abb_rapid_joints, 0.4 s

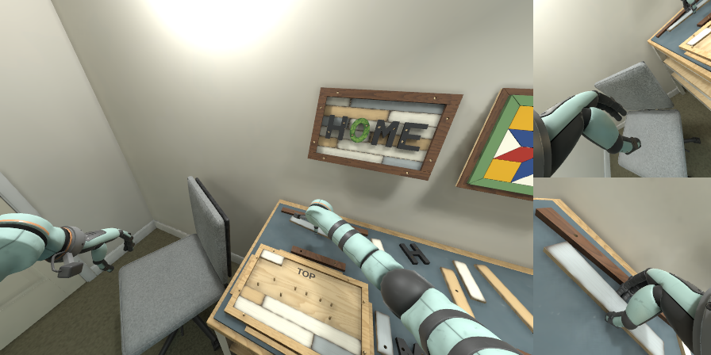R joints 57 20 -35 49 33 -81 88, 667 -218 22, 1 -2 -100, 85 -53 2, 30, tips 13 17 104, 18 59 106, 3 59 105. L joints 5 72 11 127 91 -89 50, 411 369 206, 0 0 -100, -98 17 0, 42, tips 13 -12 105, 18 -67 105, 4 -67 105. Torso joints 272. Base. Head 0 27. Camera 136 1 621, 84 0 -54, 0 -100 0
T_ROB_R: MoveAbsJ [57.5,20.1,-35.1,48.9,33.1,-80.8,88.1], vmax, fine, tool0;
T_ROB_R: g_MoveTo 29.6;
T_ROB_R: Set_thumb [13.1,17.0,104.5];
T_ROB_R: Set_index [18.1,59.0,105.6];
T_ROB_R: Set_middle [3.4,59.3,105.4];
T_ROB_L: MoveAbsJ [4.6,71.8,10.8,126.5,91.4,-88.7,50.1], vmax, fine, tool0;
T_ROB_L: g_MoveTo 42.0;
T_ROB_L: Set_thumb [12.7,-11.9,104.5];
T_ROB_L: Set_index [17.5,-66.5,104.9];
T_ROB_L: Set_middle [3.6,-66.6,105.0];
Set_torso [272.0];
Set_base [0.0,0.0,0.0];
Set_head [-0.1,27.2];

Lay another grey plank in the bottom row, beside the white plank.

T_ROB_R: MoveAbsJ [58.2,22.3,-34.4,54.5,37.1,-87.4,89.6], vmax, fine, tool0;
T_ROB_R: g_MoveTo 14.6;
T_ROB_R: Set_thumb [14.4,31.4,101.5];
T_ROB_R: Set_index [17.0,50.4,103.8];
T_ROB_R: Set_middle [3.5,54.7,104.2];
T_ROB_L: MoveAbsJ [4.6,71.7,10.8,126.5,91.4,-88.7,50.0], vmax, fine, tool0;
T_ROB_L: g_MoveTo 42.1;
T_ROB_L: Set_thumb [12.6,-12.1,104.5];
T_ROB_L: Set_index [17.5,-66.6,104.8];
T_ROB_L: Set_middle [3.6,-66.4,105.0];
Set_head [0.0,27.3];
